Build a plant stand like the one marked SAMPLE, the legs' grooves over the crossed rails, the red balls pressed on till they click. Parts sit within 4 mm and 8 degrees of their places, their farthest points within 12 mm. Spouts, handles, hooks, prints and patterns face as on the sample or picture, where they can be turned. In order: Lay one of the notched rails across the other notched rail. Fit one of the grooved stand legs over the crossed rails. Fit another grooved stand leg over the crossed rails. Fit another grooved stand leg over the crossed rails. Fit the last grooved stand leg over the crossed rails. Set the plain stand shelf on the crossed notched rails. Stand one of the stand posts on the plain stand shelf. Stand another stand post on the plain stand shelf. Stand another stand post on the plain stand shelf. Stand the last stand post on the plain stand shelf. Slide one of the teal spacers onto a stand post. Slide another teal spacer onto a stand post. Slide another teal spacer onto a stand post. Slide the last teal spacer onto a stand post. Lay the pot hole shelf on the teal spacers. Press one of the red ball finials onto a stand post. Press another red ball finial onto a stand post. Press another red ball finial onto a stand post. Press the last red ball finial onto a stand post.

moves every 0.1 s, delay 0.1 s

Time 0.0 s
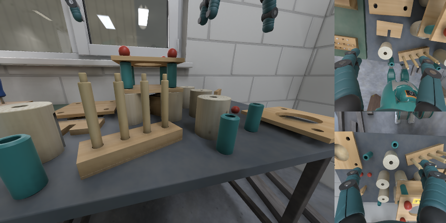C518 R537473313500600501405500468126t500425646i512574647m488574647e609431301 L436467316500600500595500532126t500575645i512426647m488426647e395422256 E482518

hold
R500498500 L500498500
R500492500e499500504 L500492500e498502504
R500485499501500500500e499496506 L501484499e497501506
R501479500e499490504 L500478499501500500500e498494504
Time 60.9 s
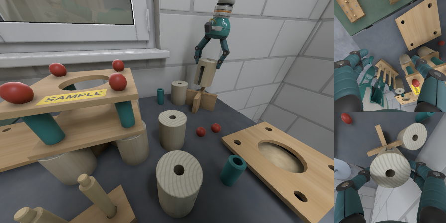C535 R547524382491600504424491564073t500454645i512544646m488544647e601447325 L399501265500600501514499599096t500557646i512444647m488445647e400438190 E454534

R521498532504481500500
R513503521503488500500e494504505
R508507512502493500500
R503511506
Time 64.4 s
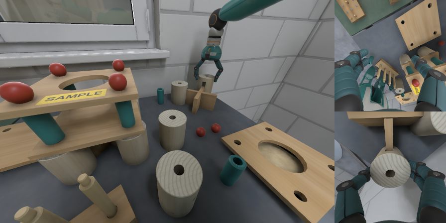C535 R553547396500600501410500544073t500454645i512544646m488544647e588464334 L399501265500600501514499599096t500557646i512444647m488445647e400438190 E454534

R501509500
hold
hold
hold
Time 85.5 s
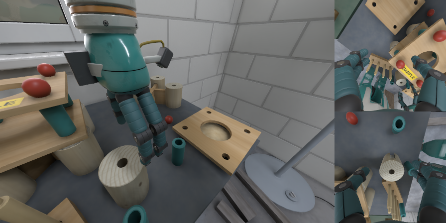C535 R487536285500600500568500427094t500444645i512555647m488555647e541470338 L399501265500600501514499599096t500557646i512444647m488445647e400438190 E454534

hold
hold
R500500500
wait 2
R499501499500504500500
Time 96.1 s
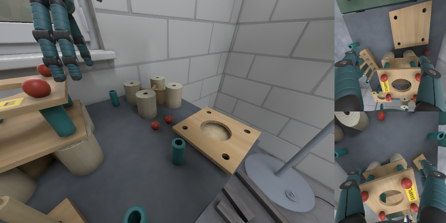C535 R454511310502600495533495406126t500425646i512574647m488574647e528458334 L381500263503600491454510588126t500575646i512426647m488426647e401439197 E454534

R471486452498510500500
R471486451498510499500e462491477
R472487451499510499500e463489474
R472487451499510499500e464490471
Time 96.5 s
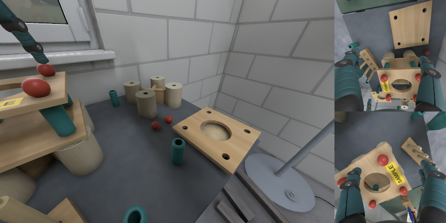C535 R442505289502600493518493402126t500425646i512574647m488574647e511456326 L381500263503600491454510588126t500575646i512426647m488426647e401439197 E454534

R472486451498510499500e466491468
R473487454498510500500
R475488457498509500500
R479492465499507499500
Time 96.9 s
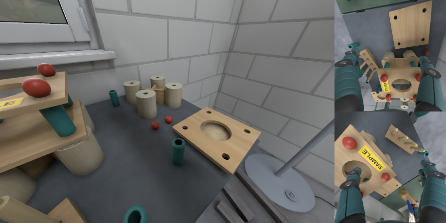C535 R431500268502600491503491400126t500425646i512574647m488574647e496452312 L381500263503600491454510588126t500575646i512426647m488426647e401439197 E454534

R484496473499505500500
R491503484499503500500
R496508493 L500500500
R499508498
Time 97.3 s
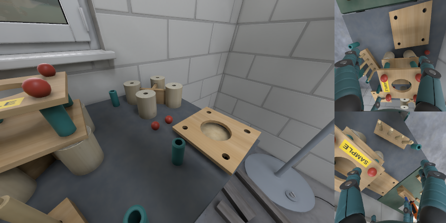C535 R425499258502599489496490401126t500425646i512574647m488574647e489451301 L381500263503600491454510588126t500575646i512426647m488426647e401439197 E454534

hold
R500500500
hold
hold
B504504500
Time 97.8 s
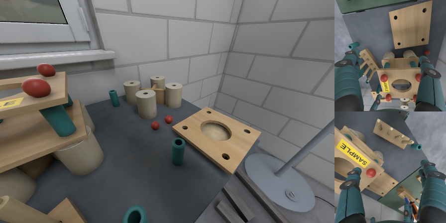C535 R425501257502599489497489401126t500425646i512574647m488574647e488452301 L381500263503600491454510588126t500575646i512426647m488426647e401439197 E454534

B510510500
B516517500
B522524500
B526529500
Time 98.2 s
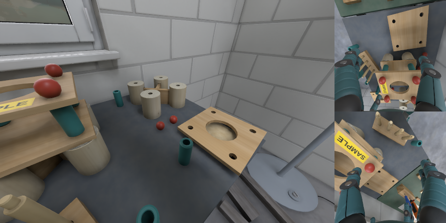C535 R425501257502599489497489401126t500425646i512574647m488574647e490452301 L381500263503600491454510588126t500575646i512426647m488426647e402439197 E454534

B529532500
B531534500
B531533500
B528531500
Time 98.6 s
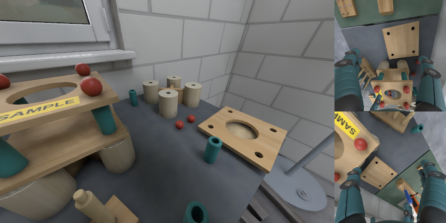C535 R425501257502599489497489401126t500425646i512574647m488574647e491452301 L381500263503600491454510588126t500575646i512426647m488426647e404439197 E454534

B524527499
B520522499
B514515500
B507508500
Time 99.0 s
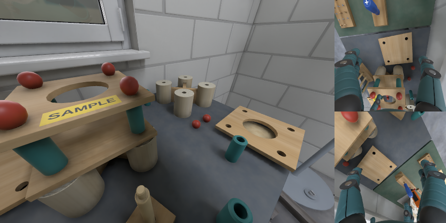C535 R425501257502599489497489401126t500425646i512574647m488574647e490452301 L381500263503600491454510588126t500575646i512426647m488426647e403439197 E454534

hold
hold
hold
hold
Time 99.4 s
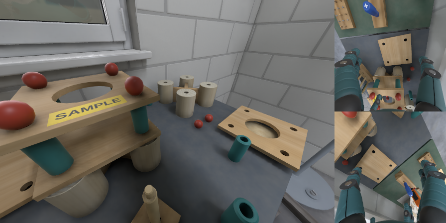C535 R425500257502599489497489401126t500425646i512574647m488574647e488452301 L381500263503600491454510588126t500575646i512426647m488426647e401439197 E454534

hold
hold
hold
hold
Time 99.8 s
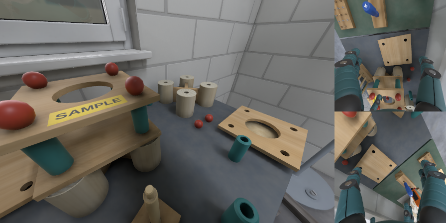C535 R425501257502599489497489401126t500425646i512574647m488574647e489452301 L381500263503600491454510588126t500575646i512426647m488426647e401439197 E454534

hold
hold
R500506500 L500506500
R500512500 L500512500
R500522500 L500522500
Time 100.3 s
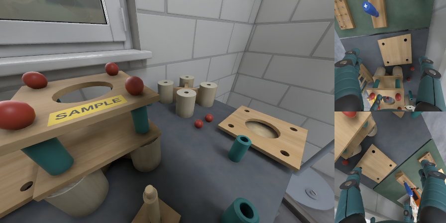C535 R425501257502599489497489401126t500425646i512574647m488574647e489452301 L381501263503600491454510588126t500575646i512426647m488426647e401440197 E454534

R499531501 L500530501
R500542501 L500542501
R500549501 L499549501
R499553500e500527500 L499554500
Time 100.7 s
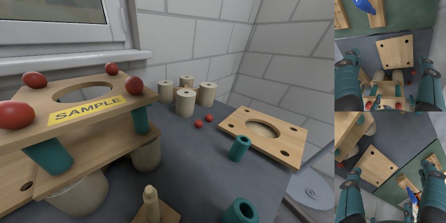C535 R425514258502599489497489401126t500425646i512574647m488574647e488460302 L381514263503600491454510588126t500575646i512426647m488426647e400446197 E454534

R499554500e500526498 L499554500
R499553501 L500553500
R500552501 L500552501
R500544501 L500544501
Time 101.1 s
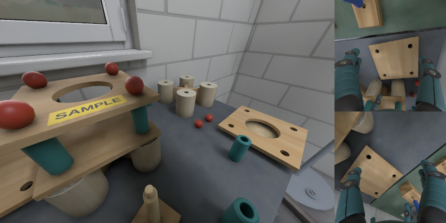C535 R424538258502599489497489401126t500425646i512574647m488574647e488472301 L381537263503599490454510588126t500575646i512426647m488426647e399457200 E454534

R500536500500501501500 L499536500
R500525500 L500525500
R500516501 L500516500
R500508500 L500508501
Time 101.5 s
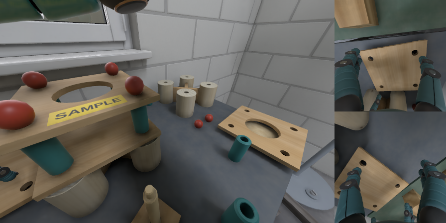C535 R424553258501599489496489401126t500425646i512574647m488574647e489482299 L381553263504599491454510588126t500575646i512426647m488426647e399467202 E454534

hold
hold
hold
hold
R500505500 L500505499
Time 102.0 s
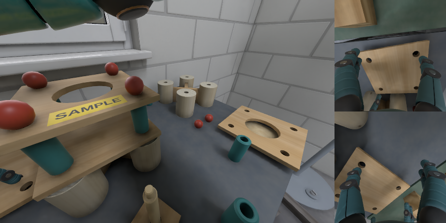C535 R424556258501599489496489401126t500425646i512574647m488574647e489483299 L381555263503600491454510588126t500575646i512426647m488426647e400468203 E454534

R500510499 L501509498
R500515498 L501512498499500500500
R500517499 L501511499
R500516500 L501511499
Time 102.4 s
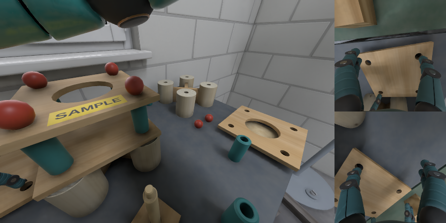C535 R424560258501599489496489401126t500425646i512574647m488574647e489485298 L381559263503599490454510588126t500575646i512426647m488426647e400470203 E454534

R500512500 L500510500
R500506500e498499496 L499509500
Re498497498 L500509500
R499499500500500500500 L500505500
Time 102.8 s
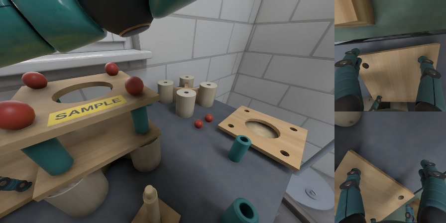C535 R425565257501599489496489401126t500425646i512574647m488574647e489488296 L381563262503599490454510588126t500575646i512426647m488426647e401473204 E454534

hold
hold
hold
R503500500 L497500501
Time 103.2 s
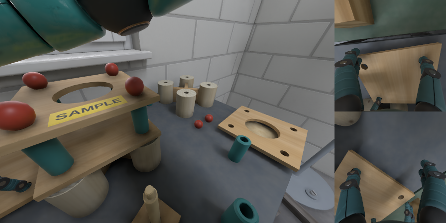C535 R424565257501599489496489401126t500425646i512574647m488574647e489487296 L381564262503599490454510588126t500575646i512426647m488426647e401474205 E454534

R506500500 L494500501
R508501501 L493500501
R509501500 L491500500t500503499
R508500499 L491499499t500505498
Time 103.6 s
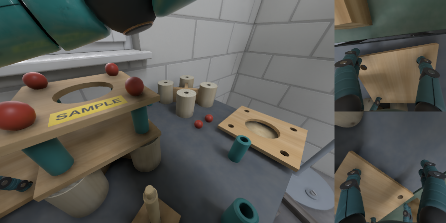C535 R426564258500599489498489401126t500425646i512574647m488574647e490487297 L380564263504599490455510589126t500570648i512426647m488426647e402474205 E454534

R507499500 L492498498t500508497
R507497500t500500499 L492495497t500510496
R506493500 L492491498t500511495
R505491500 L491488499t500512494
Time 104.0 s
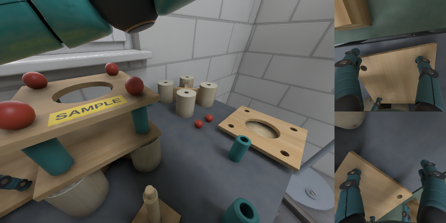C535 R427563257500599489500489401126t500426646i512574647m488574647e491486299 L380563263505599490457511590126t500569648i512426647m488426647e402474206 E454534

R505491500 L491487499t500514494
R505492499t500499500 L492489498t500515494
R505494499 L492491498t500515494
L491494499t500514493
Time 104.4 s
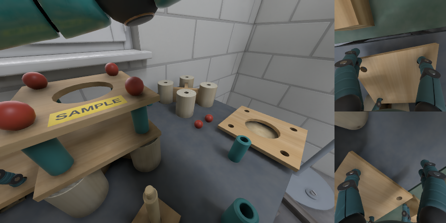C535 R426559257500599489500489401126t500425645i512574647m488574647e490484300 L380560263505599489457512590126t500572647i512426647m488426647e401472205 E454534

L491496499
Lt500513493
hold
hold
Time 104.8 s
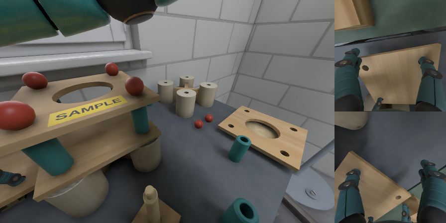C535 R426559257500599489501489401126t500424645i512574647m488574647e490484300 L380559263505599489458512590126t500575645i512426647m488426647e401471205 E454534

R506495500 L491491499
R506487500 L491484499
R506476500t500501501 L491472499
R506467499 L491463499
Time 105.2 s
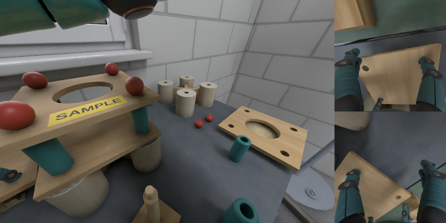C535 R426554258500599489501489401126t500424645i512574647m488574647e491482301 L380555263505599489458512590126t500575645i512426647m488426647e401470204 E454534

R505459499 L491455499e496470492
R505455499 L491451499
R506453499e499471505 L491449499
R506451500 L491448499
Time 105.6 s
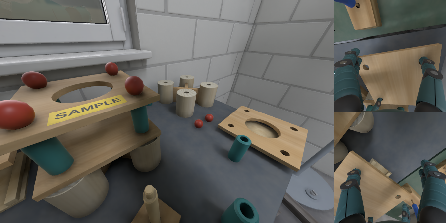C535 R426536258500599489500489401126t500425646i512574647m488574647e490474304 L380537263505599489458512590126t500575645i512426647m488426647e399459201 E454534

R506451499 L492447499t500512495
R507453500500504497500t500500499 L493450499501494502500
R509457505500502498500 L494454499501492502500
R512462510501499498500 L497459500501490502500
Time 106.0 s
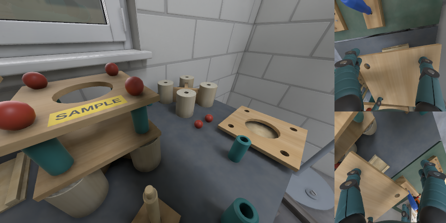C535 R427516258500599489501489401126t500424645i512574647m488574647e490462305 L380516263505599490457511590126t500575646i512426647m488426647e400449199 E454534

R516472516501496497500t500501500 L501470501500486502500
R518482521500494497500 L504480501500483502500t500512493
R519491526500493498500e516493519 L506489501500482502500
R520495529501491498500 L508492502501481502500
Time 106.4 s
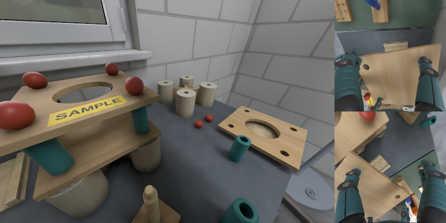C535 R431506265502599489515489402126t500424645i512574647m488574647e494456309 L385506264506599490446512583126t500575646i512426647m488426647e401443199 E454534

R520496530501491498500t500501501 L509494503501481502500
R518497530501491498500 L509495502500481502500
R517497531501491498500 L509496503500481502500
R517497532501491498500 L510496504500481502500t500511494
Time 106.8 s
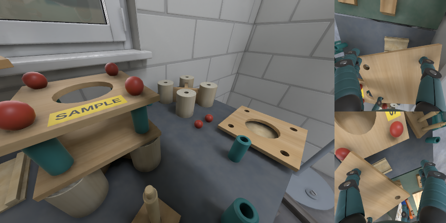C535 R437504277504599490535489407126t500425645i512574647m488574647e500455316 L392504267508599492430511571126t500576645i512426647m488426647e401440198 E454534

R516497533501491498500 L511496504500481502500
R515497533502492498500 L511496504500481502500
R513498531502493498500 L510496503499482502500
R511498528502494498500 L508496503499484501500t500510495
